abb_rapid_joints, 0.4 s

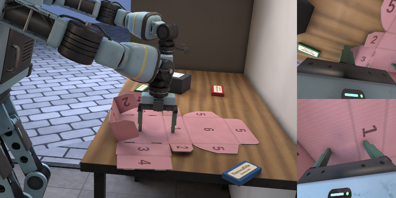R joints 83 10 -95 55 77 -72 -42, 551 -85 15, 0 -1 -100, 100 1 0, 100. L joints 84 28 -79 65 73 -83 37, 580 222 96, 0 1 -100, 1 -100 -1, 0. Torso joints 488. Base. Camera 530 -1164 480, -1 95 -32, 100 3 5
T_ROB_R: MoveAbsJ [83.4,9.8,-95.2,55.1,77.0,-71.6,-42.3], vmax, fine, tool0;
T_ROB_R: g_MoveTo 100.4;
T_ROB_L: MoveAbsJ [83.9,27.6,-79.1,65.1,72.8,-83.4,37.1], vmax, fine, tool0;
T_ROB_L: g_MoveTo 0.0;
Set_torso [488.4];
Set_base [0.0,0.0,0.0];

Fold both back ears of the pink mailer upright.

T_ROB_R: MoveAbsJ [83.3,5.3,-96.9,53.5,77.7,-71.1,-38.1], vmax, fine, tool0;
T_ROB_L: MoveAbsJ [84.3,27.8,-79.0,65.3,72.8,-83.6,37.1], vmax, fine, tool0;
Set_torso [487.0];
